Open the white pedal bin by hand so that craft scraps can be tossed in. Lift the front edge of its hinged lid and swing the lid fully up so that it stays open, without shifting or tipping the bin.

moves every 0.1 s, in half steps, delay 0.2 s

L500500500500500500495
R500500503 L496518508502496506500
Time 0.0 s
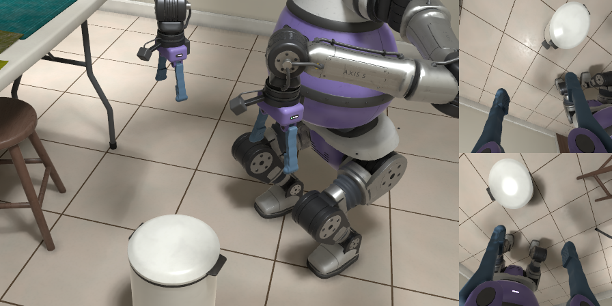C537 R471664539500600500447500585100e465621618 L529649455500600500447500585100e608604454

R497500510 L492546519504490512487
R493500518 L489572528509486518500
R491500527 L488588534510482523491
R489500536 L491598534511480524500
R487500542 L494600535512480526491
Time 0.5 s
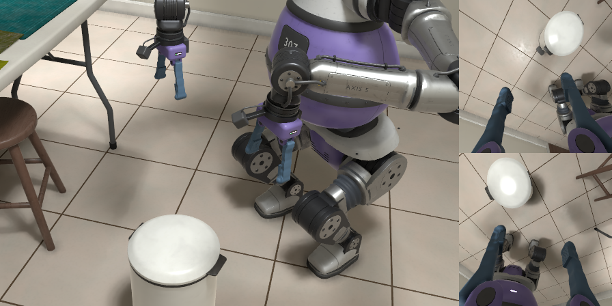C537 R470664542500600500447500585100e463621621 L526664460487599505439488578078e614610455

R485500549 L497602532512480529500
R483500553 L501602532512480529490e537524509
R483500553 L505602529512480526500e529520508
R483500553 L505602526512478526490
R483500553 L508604524511478527500
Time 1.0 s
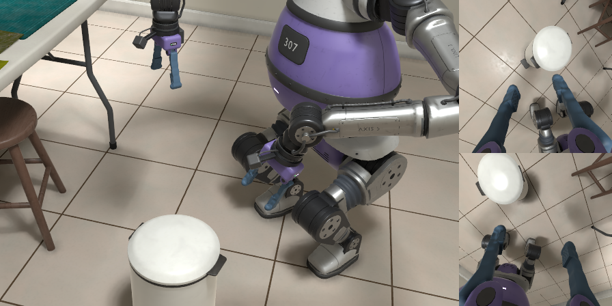C537 R465664556500600500447500585100e460622635 L526692469461592510431464563060e623617457

R483500550 L511604522511480527492
R485500544 L511604522511480527500
R489500536 L510600520511478527500
R491500527 L510596517512478529500
R495500519 L509596516512480529500
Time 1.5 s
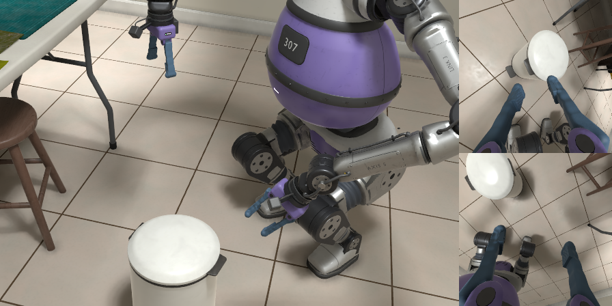C537 R461664569500600500447500585100e459621648 L528721476437577509432440543043e627631462

R498502511 L508594514511480527500
R498502504 L503592510511478527500
L498586507511476527500e508606600
L490578503511476527500e489594598
L481568502512476526500e467578585
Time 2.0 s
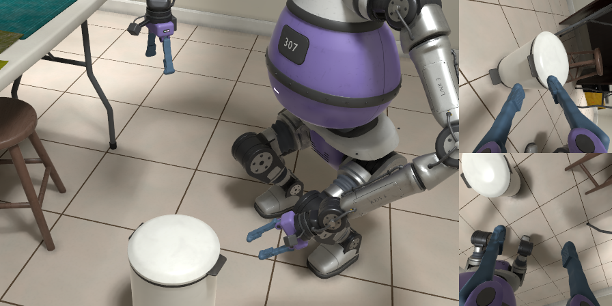C537 R460664572500600500447500585100e459621651 L529748480416555502447418521043e632659482

R500500500 L471550502510478523500
L463532501507482520500
L463520501506486515500
L470510500504490509500
L484504499501496504500
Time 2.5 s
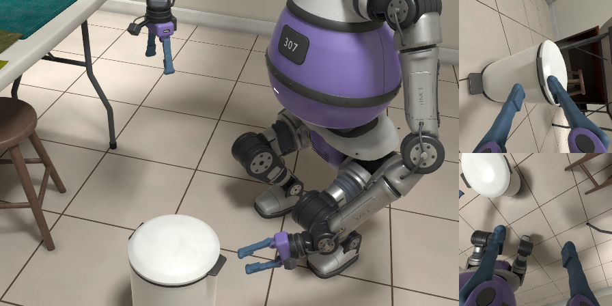C537 R460664572500600500447500585100e459621651 L521758481408539492461408506043e620674499

hold
hold
hold
L482502499502496499500
L463506498504494499500
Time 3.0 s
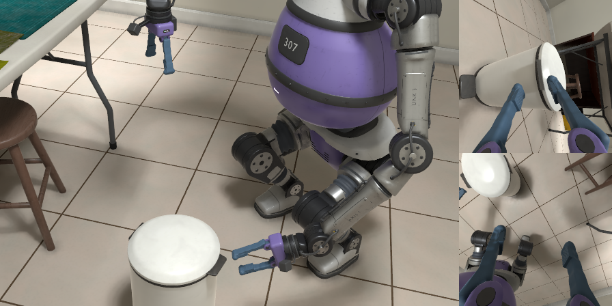C537 R460664572500600500447500585100e459621651 L519759480408537490462407505043e618675501

L454508499506492501500
L454508499504492499500
L459504499
L469498499
L481484502499500498500
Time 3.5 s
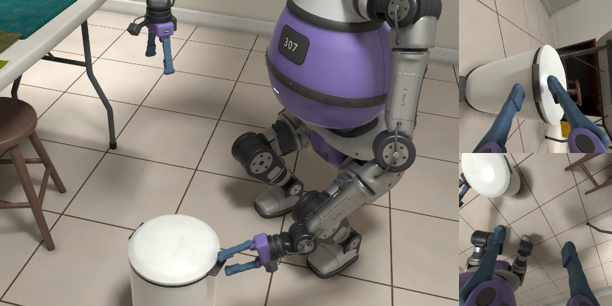C537 R460664572500600500447500585100e459621651 L508760480408537486462407500043e606677504

L491470502496500495500
L497456502492502493500
L494444505490502490500
L486430508488504487500
L478420511484506485500
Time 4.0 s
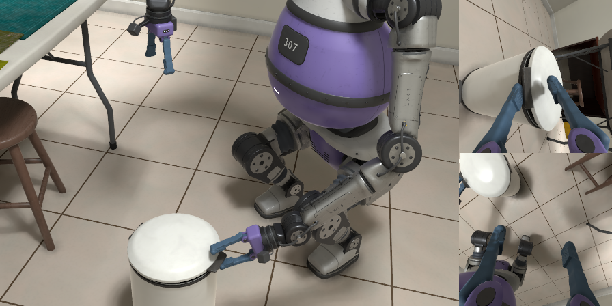C537 R460664572500600500447500585100e459621651 L505751481411542485457410505043e615677503

L469412516482506483500
L465408519483506480500
L459408521481506479500e484506509
L451412525483508480500e465502497
L442418529484508479500e444502492
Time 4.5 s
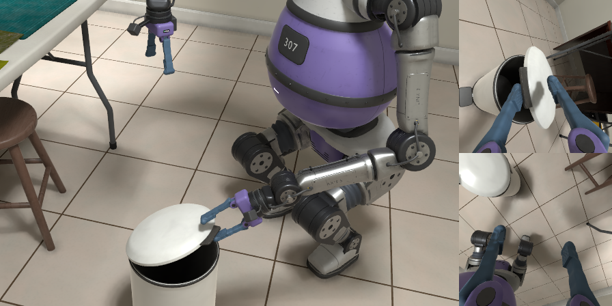C537 R460664572500600500447500585100e459621651 L497727485419555482442422522043e619678507

L437424533484508479500
L434430535486510478500
L429438536487510477500
L425444540487510477500
L423452541489510478500
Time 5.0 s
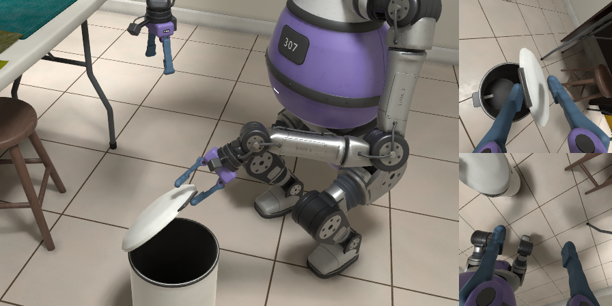C537 R460664572500600500447500585100e459621651 L479707494430569480430439538043e598677505

L423462541489508478500
L425470537490508480500
L431478535493508480500
L437484533494506482500
L441488532495504484500
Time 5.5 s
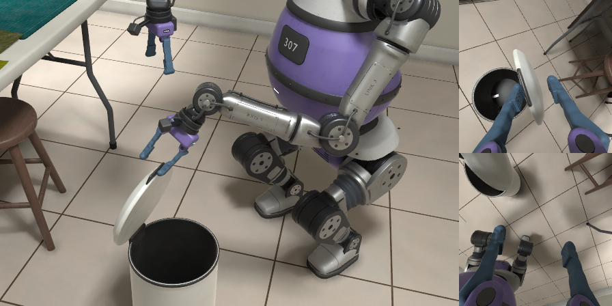C537 R460664572500600500447500585100e459621651 L459697504444580478423459549043e568668509

L446494528495504486500e430450520
L454498522496504488500
L460498517497504490500
L468500517498504491500
L475502514498502494500
